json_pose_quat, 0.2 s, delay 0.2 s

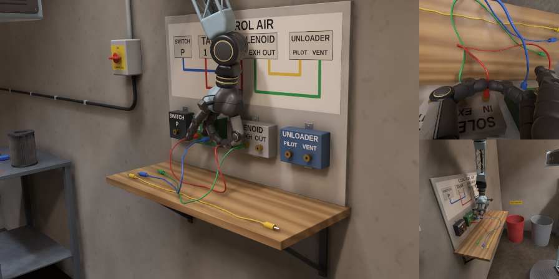R 641 -269 127, 11 18 -98, 29 94 20, 0, tips 0 -15 159, 30 102 173, 0 8 160, -30 101 173. Camera -528 -886 433, 85 48 -21, 48 -88 -3
{"arm": {"position": [0.641, -0.269, 0.127], "rotation": [0.040, 0.149, 0.983, 0.096], "gripper": 0.000, "thumb": [0.000, -0.015, 0.159], "index": [0.030, 0.102, 0.173], "middle": [0.000, 0.008, 0.160], "ring": [-0.030, 0.101, 0.173]}}

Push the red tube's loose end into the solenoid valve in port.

{"arm": {"position": [0.615, -0.278, 0.151], "rotation": [0.081, 0.194, 0.972, 0.105], "gripper": 0.017, "thumb": [0.000, -0.022, 0.157], "index": [0.030, 0.124, 0.157], "middle": [0.000, 0.020, 0.160], "ring": [-0.030, 0.125, 0.157]}}
